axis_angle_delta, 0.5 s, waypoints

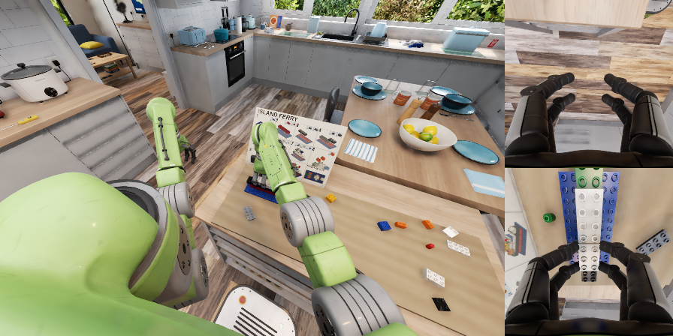R 532 213 80, 0 -1 -100, -100 -9 0, 25, tips 19 -20 146, 18 22 146, -18 21 146, -18 -21 146. L 405 529 146, 0 0 -100, -100 -4 0, 43, tips 18 30 146, 18 -29 146, -18 -30 146, -18 30 147. Base. Camera 103 40 684, 59 31 -75, 46 -89 0

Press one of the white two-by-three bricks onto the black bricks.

right position: 0.0 0.0 -0.8; gripper: 1.0; thumb: 0.0 2.4 -1.1; index: 0.0 -3.4 -1.6; middle: 0.0 -3.3 -1.6; ring: 0.0 3.2 -1.5
left position: 0.0 0.0 0.0; rotation: 0.99 0.14 -0.05 0.1; gripper: 4.4; thumb: 0.0 0.0 0.0; index: 0.0 0.0 0.0; middle: 0.0 0.1 0.0; ring: 0.0 0.1 0.0
base: 0.0 0.0 0.0
